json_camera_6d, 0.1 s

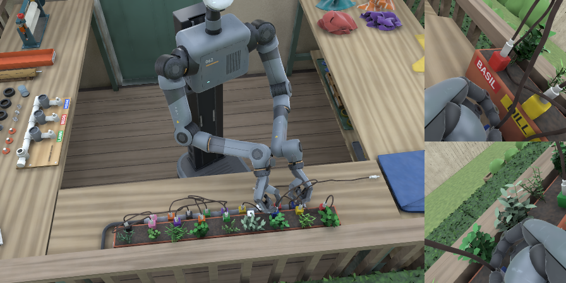R 248 258 1401, 70 71 6, -70 70 -12, 0, tips 17 35 108, 25 54 109, 6 44 68, -13 40 60. L 343 248 1500, -44 90 -3, -90 -44 0, 0, tips 19 -35 106, 24 -53 109, 6 -44 67, -13 -40 59. Base. Camera 1412, -3 -61 -80
{"right": {"position": [0.248, 0.258, 1.401], "rotation": [0.133, -0.042, -0.990, -0.701, 0.702, -0.124], "gripper": 0.000, "thumb": [0.017, 0.035, 0.108], "index": [0.025, 0.054, 0.109], "middle": [0.006, 0.044, 0.068], "ring": [-0.013, 0.040, 0.060]}, "left": {"position": [0.343, 0.248, 1.500], "rotation": [0.013, -0.022, -1.000, -0.897, -0.443, -0.002], "gripper": 0.000, "thumb": [0.019, -0.035, 0.106], "index": [0.024, -0.053, 0.109], "middle": [0.006, -0.044, 0.067], "ring": [-0.013, -0.040, 0.059]}, "base": [0.000, 0.000, 0.000]}

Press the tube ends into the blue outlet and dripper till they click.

{"right": {"position": [0.245, 0.272, 1.420], "rotation": [0.146, -0.011, -0.989, -0.711, 0.694, -0.113], "gripper": 0.000, "thumb": [0.020, 0.051, 0.100], "index": [0.024, 0.040, 0.100], "middle": [0.006, 0.044, 0.066], "ring": [-0.013, 0.041, 0.057]}, "left": {"position": [0.348, 0.261, 1.520], "rotation": [0.020, 0.005, -1.000, -0.899, -0.437, -0.021], "gripper": 0.000, "thumb": [0.020, -0.050, 0.100], "index": [0.023, -0.039, 0.100], "middle": [0.006, -0.044, 0.066], "ring": [-0.013, -0.041, 0.058]}, "base": [0.000, 0.000, 0.000]}
